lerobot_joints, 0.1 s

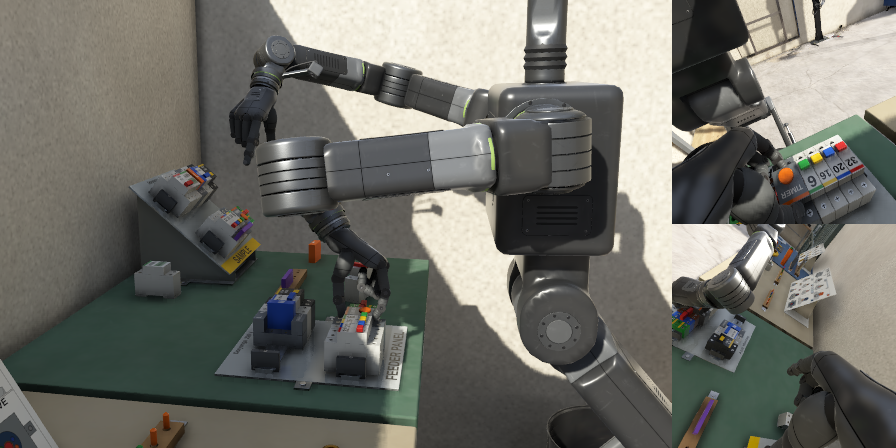R joints 107 43 -91 79 124 -73 -44, 522 -165 284, 0 0 -100, 18 98 0, 72, tips 15 -12 123, 16 106 124, 6 44 76, -10 40 66, -21 39 60. L joints 87 19 -103 103 117 -98 -91, 280 103 73, 1 33 -94, 100 -2 0, 26, tips 16 -18 124, 15 -72 125, 7 -45 63, -10 -43 56, -22 -42 51. Torso joints 297. Base. Camera 159 1099 458, 16 -96 -23, -99 -16 1
{"right_j1.pos": 106.8, "right_j2.pos": 43.1, "right_j3.pos": -91.1, "right_j4.pos": 79.2, "right_j5.pos": 124.4, "right_j6.pos": -73.4, "right_j7.pos": -44.4, "right_grip.pos": 75, "right_thumb_x.pos": 15.0, "right_thumb_y.pos": -12.0, "right_thumb_z.pos": 123.1, "right_index_x.pos": 15.6, "right_index_y.pos": 105.7, "right_index_z.pos": 123.7, "right_middle_x.pos": 5.9, "right_middle_y.pos": 43.5, "right_middle_z.pos": 76.0, "right_ring_x.pos": -9.6, "right_ring_y.pos": 39.9, "right_ring_z.pos": 66.3, "right_little_x.pos": -21.4, "right_little_y.pos": 38.8, "right_little_z.pos": 59.7, "left_j1.pos": 87.2, "left_j2.pos": 19.4, "left_j3.pos": -103.1, "left_j4.pos": 103.2, "left_j5.pos": 116.8, "left_j6.pos": -98.4, "left_j7.pos": -90.9, "left_grip.pos": 27, "left_thumb_x.pos": 15.6, "left_thumb_y.pos": -17.6, "left_thumb_z.pos": 124.3, "left_index_x.pos": 15.0, "left_index_y.pos": -71.8, "left_index_z.pos": 124.8, "left_middle_x.pos": 6.6, "left_middle_y.pos": -45.1, "left_middle_z.pos": 62.8, "left_ring_x.pos": -10.0, "left_ring_y.pos": -42.9, "left_ring_z.pos": 55.6, "left_little_x.pos": -21.8, "left_little_y.pos": -42.0, "left_little_z.pos": 51.2, "t1.pos": 297.0, "forward.pos": 0.0, "left.pos": 0.0, "turn_left.pos": 0.0}

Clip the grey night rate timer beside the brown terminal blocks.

{"right_j1.pos": 106.4, "right_j2.pos": 43.4, "right_j3.pos": -91.1, "right_j4.pos": 79.7, "right_j5.pos": 124.2, "right_j6.pos": -73.0, "right_j7.pos": -44.6, "right_grip.pos": 73, "right_thumb_x.pos": 15.0, "right_thumb_y.pos": -9.7, "right_thumb_z.pos": 123.7, "right_index_x.pos": 15.0, "right_index_y.pos": 103.2, "right_index_z.pos": 124.3, "right_middle_x.pos": 5.9, "right_middle_y.pos": 43.7, "right_middle_z.pos": 74.6, "right_ring_x.pos": -9.7, "right_ring_y.pos": 40.0, "right_ring_z.pos": 65.6, "right_little_x.pos": -21.3, "right_little_y.pos": 38.7, "right_little_z.pos": 59.7, "left_j1.pos": 87.4, "left_j2.pos": 19.4, "left_j3.pos": -103.0, "left_j4.pos": 103.3, "left_j5.pos": 117.0, "left_j6.pos": -98.5, "left_j7.pos": -90.7, "left_grip.pos": 11, "left_thumb_x.pos": 17.0, "left_thumb_y.pos": -34.1, "left_thumb_z.pos": 120.8, "left_index_x.pos": 16.8, "left_index_y.pos": -57.4, "left_index_z.pos": 121.4, "left_middle_x.pos": 6.6, "left_middle_y.pos": -45.1, "left_middle_z.pos": 62.7, "left_ring_x.pos": -10.2, "left_ring_y.pos": -42.8, "left_ring_z.pos": 55.6, "left_little_x.pos": -21.2, "left_little_y.pos": -41.2, "left_little_z.pos": 51.9, "t1.pos": 297.1, "forward.pos": 0.0, "left.pos": -0.1, "turn_left.pos": 0.0}
